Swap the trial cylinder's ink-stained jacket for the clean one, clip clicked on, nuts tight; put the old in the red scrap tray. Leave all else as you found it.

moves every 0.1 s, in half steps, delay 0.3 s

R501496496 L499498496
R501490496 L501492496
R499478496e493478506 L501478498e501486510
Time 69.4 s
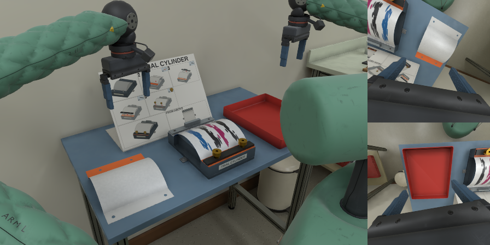C529 R597578504500600501427501431110e704560447 L459581431500600500427500432110e401545320

R499462496e493462506 L501462498e501468510
R501448496e493450506 L499448496e501458510
R501446496e493450506 L499446496e501458510
R501446498e493450506 L499448496e501458512
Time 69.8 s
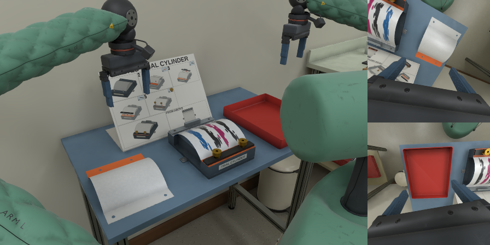C529 R597573504500600501427501431110e703556447 L459577431500600500427500432110e401541320

R501452498e493452506 L499454498e501460510
R499460498e495456505 L499460498e501460510
R499478496e496472509 L501478496e499474511
L501490496
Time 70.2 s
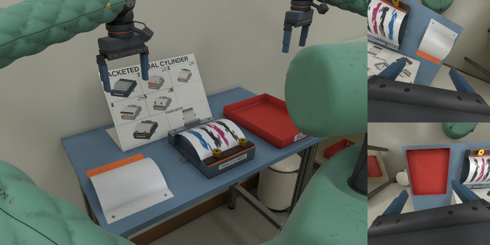C529 R597563504500600501427501431110e703546447 L459566431500600500427500432110e402531320

hold
hold
R501494496
hold
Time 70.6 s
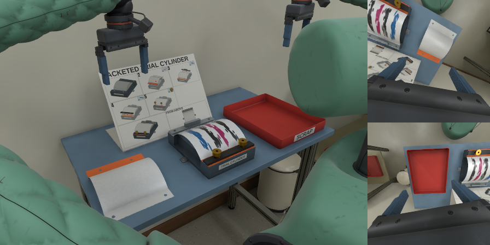C529 R597561504500600500427501431110e704543447 L459564431500600500427500432110e401527320

B496501499
B485503495
B471507490
B459510486
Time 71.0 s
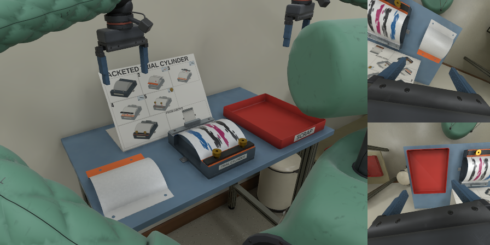C529 R597560503500600500427501432110e704543446 L459564431500600500427500432110e402527319

B449512483
B443514482
B442514481
B445514481
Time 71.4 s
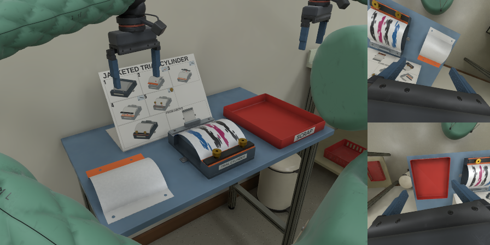C529 R613560487500600501425501434110e718544426 L473563420500600500424500434110e410527310

B453512484
B464508488
B478505492
hold
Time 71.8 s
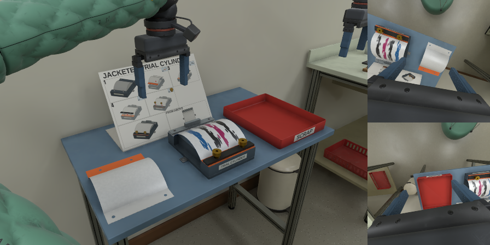C529 R633560464500600501421501438110e733543399 L489563404500600500421500439110e421527300

hold
hold
hold
hold
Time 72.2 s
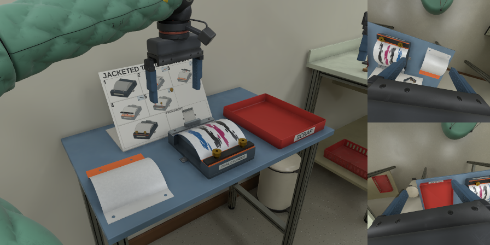C529 R638561459500600500420501439110e737542392 L493564401500600500420500440110e424528297

hold
hold
hold
hold
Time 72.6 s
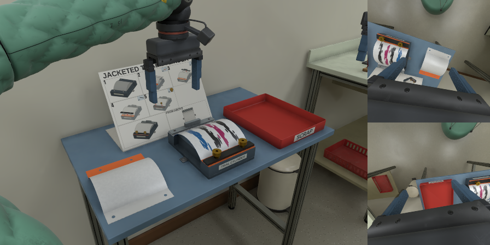C529 R638560458500600501420501440110e738543391 L493563400500600500420500440110e424527296

hold
hold
hold
R501498498
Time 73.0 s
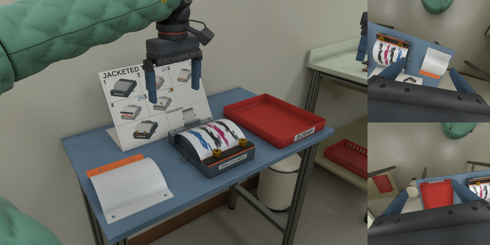C529 R638560459500600500420501439110e738543391 L493564401500600500420500440110e424527297

R502500499500502500500
R504504501499504502500
R506504500499506502500
R507506502499506502500
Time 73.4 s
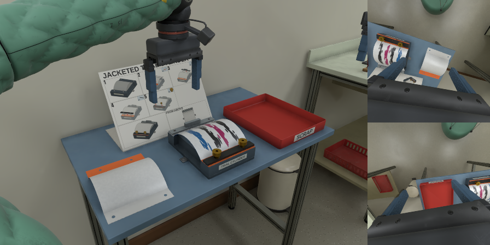C529 R638561459500600500420501440110e738543391 L493563401500600500420500440110e424527297

R507508502499508502500
R509510504499510504500
R510512506499510504500
R510516508497510505500
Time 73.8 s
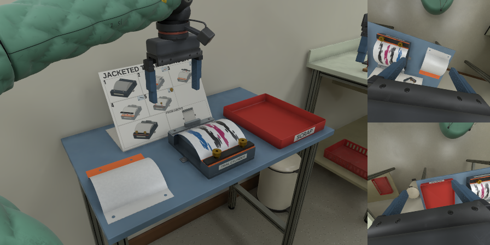C529 R639563460498600499417498444110e739546392 L493563401500600500420500440110e424527297

R510518508497512505500
R511520509497514505500e503528512
R509520510495514505500e502534516
R507522511495514505500e501536518
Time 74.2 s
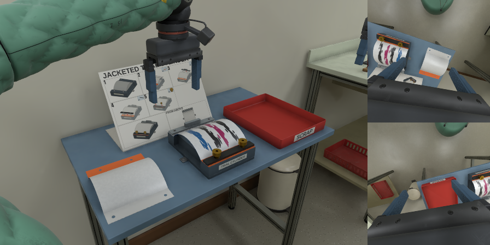C529 R642567462494600498413494451110e741551392 L493563401500600500420500440110e424527297

R505526511495516505500e501536518
R505528511495516505500e501542520
R503530512493516506500e500546523
R499532513493516506500e497548526
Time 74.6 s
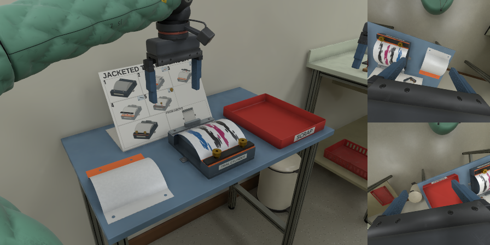C529 R643572466489599495409488461110e742558393 L493563401500600500420500440110e424527297

R495534514493518506500e495554528
R493534514493518506500e492554531
R489534513493518506500e490552532
R485534514493518504500e489556534
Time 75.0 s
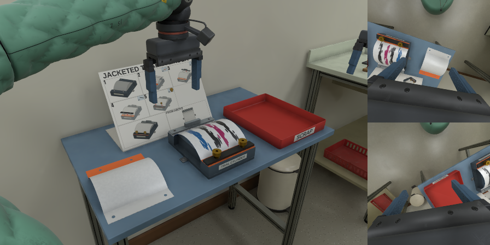C529 R643580469484598492405482473110e743566396 L493563401500600500420500440110e424527296

R481536515491518505500e483552538
R475536515491516505500e480554541
R473534514491516505500e478552541
R468534513490516503500e476550542
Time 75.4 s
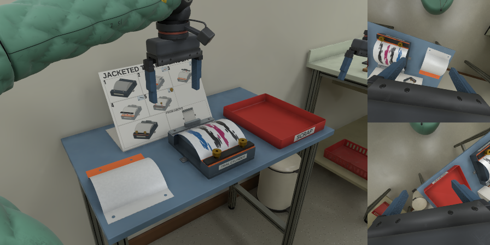C529 R640588473479597488403477488110e742575400 L493563401500600500420500440110e424527296

R464532514492516502500e474544542
R458532513492516500500e468544544
R454530513492516500500
R451530511492516500500
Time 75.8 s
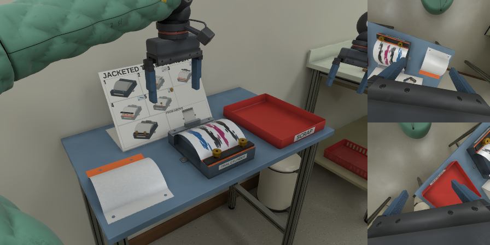C529 R634596477475595484403474501110e738584407 L493563401500600500420500440110e424527296

R449524512492514500500e461534546
R445522511491514498500e457528549 Le503500512
R444520509493514498500e457524549
R434518508493516496500e448520553 Le503508512
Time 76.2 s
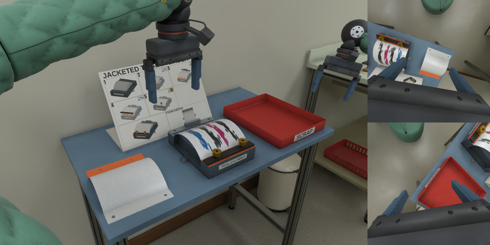C529 R623603480472594481404475514110e732591415 L493563401500600500420500440110e424527296

R425516508492516494500e443514557
R427514507494516493500e446506552 Le504502514
R435512505496514493500e450504547
R443506503497514495500e453500542
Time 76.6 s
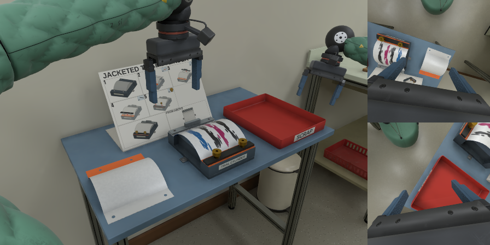C529 R612607482473594479405478524110e724594424 L493563401500600500420500440110e424527296

R440504502497514495500e449492541 Le503502512
R442500501498512492500e448486539 Le503504512
R442498499500512492500e448484537
R444496499502512491500e449480534
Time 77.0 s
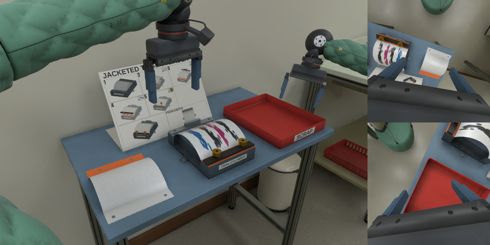C529 R598610484475594478408484535110e715593431 L493563401500600500420500440110e424526296

R446496500502514491500e447482535
R451492501502514491500e449478532
R452492498502514491500e450470530 Le500508515
R456490497504512491500e455466525
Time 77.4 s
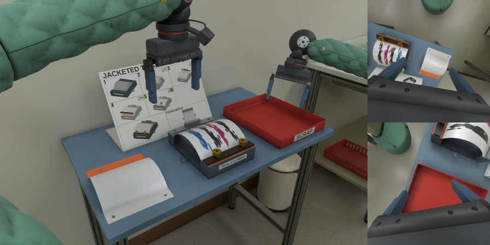C529 R586610485480596480410490543110e706589438 L493564401500600500420500440110e424527296

R460488498504512491500e451472526
R461484500504512491500e454468523
R465488501506512490500e456468520
R469486500506512490500e457466518
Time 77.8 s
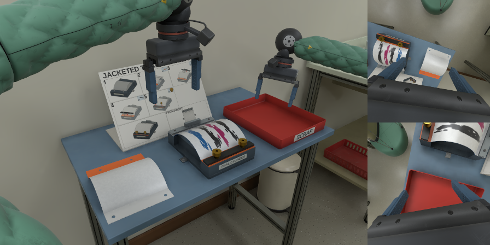C529 R577608485484597483414495552110e697582443 L493563401500600500420500440110e424527296

R473486499506512492500e462466514
R475484500506512492500e466464511
R477482500506512492500e464468512
R479484499507512494500e469468508
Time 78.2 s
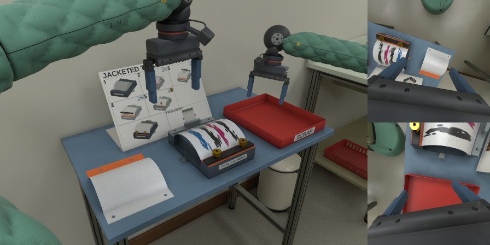C529 R570607486490599488419499559110e691574445 L493563401500600500420500440110e424527296

R482484501507510494500e469470508
R484484502507510494500e469474508
R486486502505510495500e472472505
R488486501505508495500e474474505
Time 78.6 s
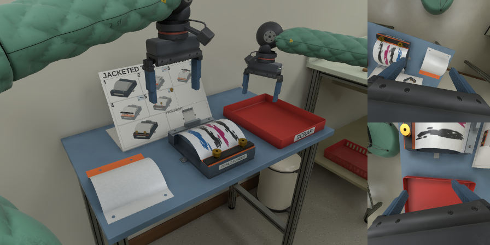C529 R566604487494600493425500566110e686567446 L493563401500600500420500440110e424527296

R492486500505508497500e474476505
R494488500505508497500e478480504
R494488500505506497500e480482503
R494488500503504497500
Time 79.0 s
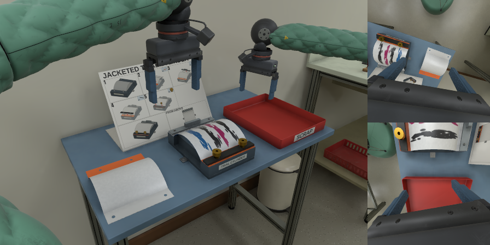C529 R563602488497600497429501571110e683561446 L493563401500600500420500440110e424527296

R496490499503504497500
R498492499
R498494499502502499500
hold
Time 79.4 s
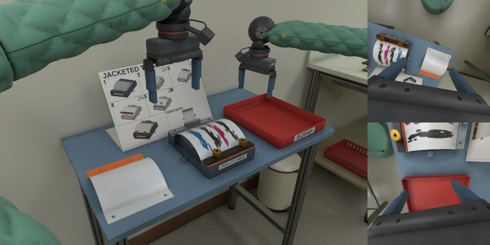C529 R562600488500600499432500573110e681558446 L493563401500600500420500440110e424527296

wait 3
R501494496
R500492494e486492504
hold
hold
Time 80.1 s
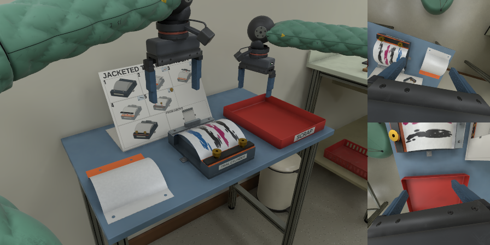C529 R562600488500600500433500574110e681558446 L493563401500600500420500440110e424527296

hold
hold
R478500496500502500460 L510512508500510500460
R451502497500504500460 L522528521500520500460
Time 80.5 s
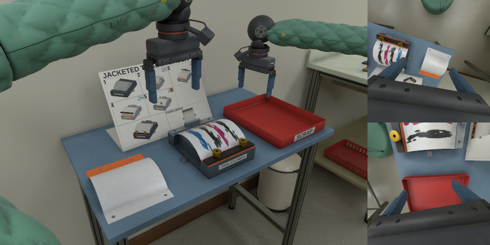C529 R562599488500600500433500574110e681557446 L493563401500600500420500440110e424527296

R420508497500506500460 L535548536500532500460
R402512497500508500460 L542560549502540499460
R391512496500510500460e388482524 L550570555502546499460e520544584
R391512496502510499477 L551568552500546500471e525544584
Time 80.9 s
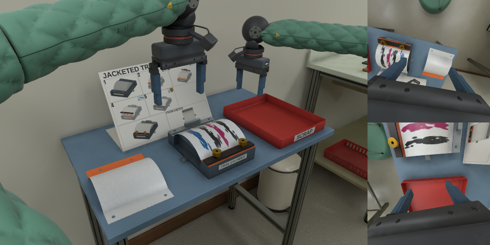C529 R553600488500600500435500576070e672555449 L497569405500600500413500451085e425530303

R388508493502510499500 L555568551500548500500e528548588
R388510493501510502500 L556570553502548499500e527554586
R391518494501510502500 L554574556502550499500e529558583
R402526497502508501500 L552572554502546499500e532558580
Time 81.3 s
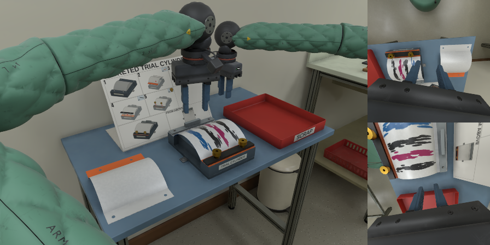C529 R529604488501600500441501580026e651551453 L508585418500600499401500483041e429538319

R427534497502506499500 L545572546502540499500e529558571
R455538496500504500500 L539572537502534499500e524556558
R478532496501502502500 L527562524502524499500
R491524496 L516548512500514500500
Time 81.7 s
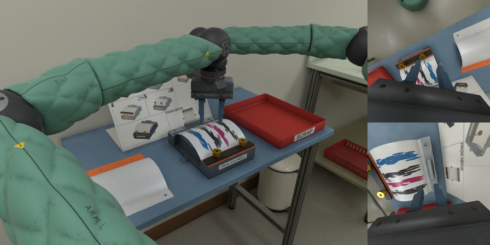C529 R509610488501600500446501584026e631551454 L519601430500600500401500517041e436548335

R497514497 L507534504500506500500
R499508496 L502522501
L499514498502502499500
L499508498
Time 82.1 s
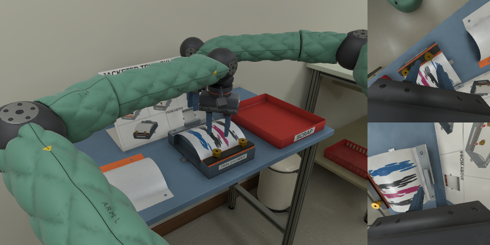C529 R506616488500600500446500584026e628554455 L523613434500600499404500529041e438555341

L499502496
hold
hold
hold
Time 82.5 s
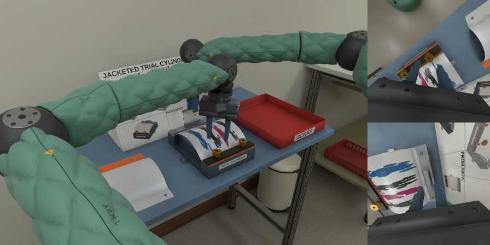C529 R505617488500600500446500584026e628554455 L523615434500600500405500530041e438557341

hold
L499498498
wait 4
L501496496
L500494494
L500494494
hold
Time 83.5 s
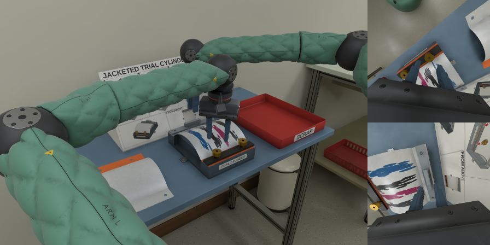C529 R506617488500600500446500584026e628554455 L523615434500600500405500530041e438557341

hold
R499512496 L499512496
R498530494 L497530495
R498544494 L497544495
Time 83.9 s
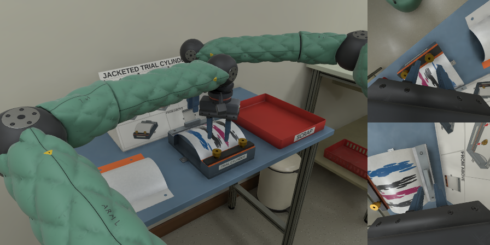C529 R506617488500600500446500584026e628554455 L523615434500600500405500530041e437557341

R498546494 L497546497e498530509
R499540496 L499542496
R501532496 L499532496
R501520496 L501522496
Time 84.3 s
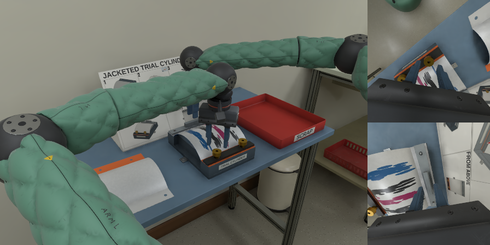C529 R505626487500600500446500584026e628558456 L523624433500600500405500530041e436561341

R501512496 L501516496
R499508498 L499510496
R499504498 L499506498
L499500498
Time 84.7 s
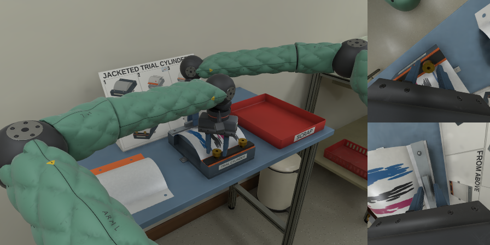C529 R505631487500600500446500584026e628560457 L523630433500600500405500530041e436564342

hold
R501498496500500500474 L499496496500500500474
hold
hold
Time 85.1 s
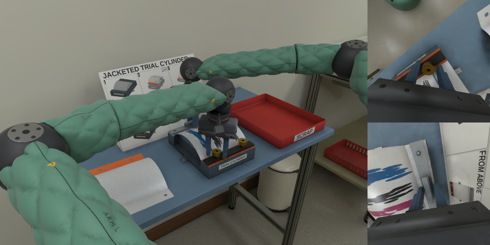C529 R505632487500600500446500584026e628561457 L523631433500600500405500530041e436564342

hold
hold
R499498498
hold
hold
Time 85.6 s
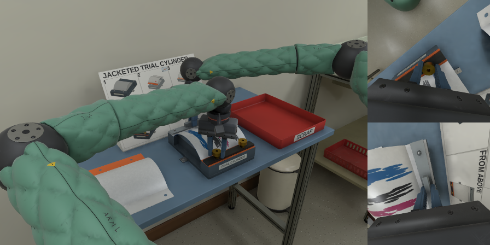C529 R505632487500600500446500584011e628561457 L523631433500600500405500530029e436564342

R499494498 L499498498500454500500
R499488498 L499498498500408500500e510488508
R499484498 L499496498500388500500
R499486498 L499496498500388500500
R499486496 L498498499500388500500e509482504
R499482496 L498498499500388500500
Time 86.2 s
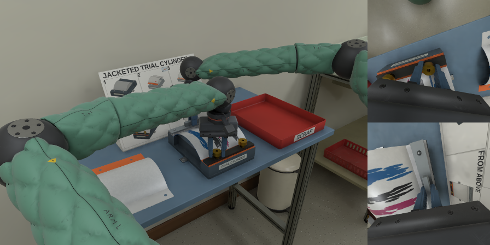C529 R505631487500600500446500584011e628561457 L523631433500600500402500478028e437561341

R501472498 L498498499501388502500
R499464498 L498498499501386502500e514476505
R499464498 L497498497501386502500
R499470496 L497498497501384502500
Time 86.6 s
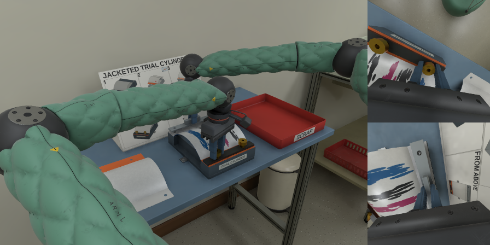C529 R505628487500600500446500584011e628559457 L523631433500600500450500414028e438555341

R499480496 L497498497500386500500e518474505
R499486496 L497498497500388500500
L497498497499388502500
L497498497499388502500e522470506
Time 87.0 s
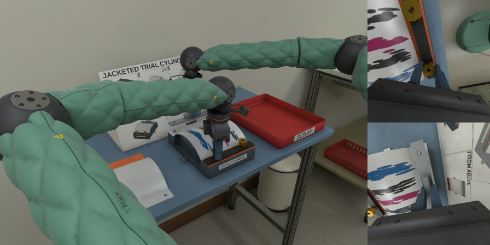C529 R505623487500600500446500584011e628557456 L523631433500600500530500404028e441548340

L498498494500388500500
L498498494500386500500e526466505
Re484502500 L498498494498388501500
L498498494498386501500
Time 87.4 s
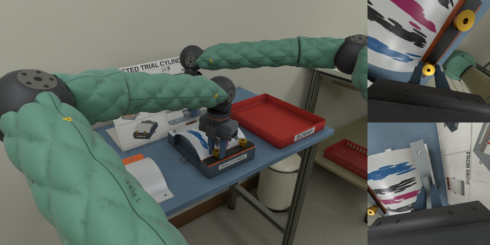C529 R505622487500600500446500584011e628557456 L523631433500600500590500457028e445539339

L498498494498384501500
L498498494499386502500
L498498494499388502500e542462509
L498498494498386501500
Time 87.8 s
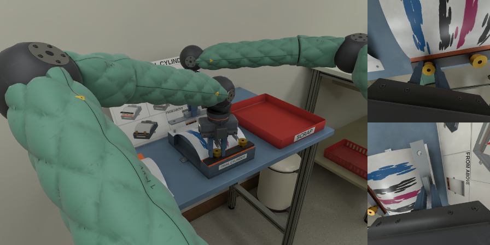C529 R505622487500600500446500584011e628556456 L523630433501600500593499537028e451530339

L501498496498388501500
L499498496499388502500e555458512
L501498496499388502500
L501498496499386502500
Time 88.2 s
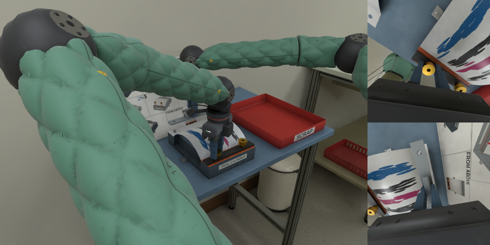C529 R505622487500600500446500584011e628556456 L523630433501600500536500593028e459519338

L499498496498388501500
L499498496498394501500
L499498496498434501500
hold
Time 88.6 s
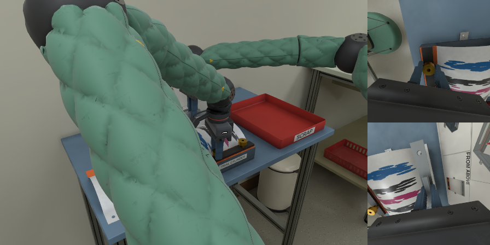C529 R505622487500600500446500584011e628556456 L523630433501600500456500590028e472507337

L499498496500496500500
hold
hold
R512486497502510499500 L499498498500506500513
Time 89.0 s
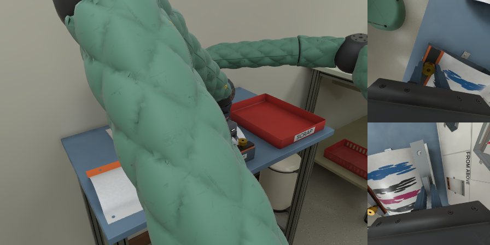C529 R505622487500600500446500584011e628556456 L523630433501600500432500573028e477503337

R523478500502522499500 L499498498500518500500
R532480502500532500500 L501498498500554500500
R535492501498536501500 L501496498500590500500
R535496499500536500500 L497496497500608500500
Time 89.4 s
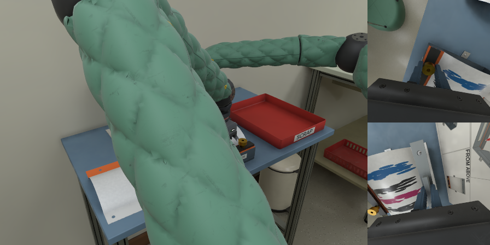C529 R507620487500600500453500588011e630555456 L523630433500600500436500577041e477504337

R535496501499536498500 L497498497500612500500
R535494501499536498500 L501498496500610500500
R535494501500536500500 L501496498502608499500e452564515
R537494500500536500500 L501496498502610499500
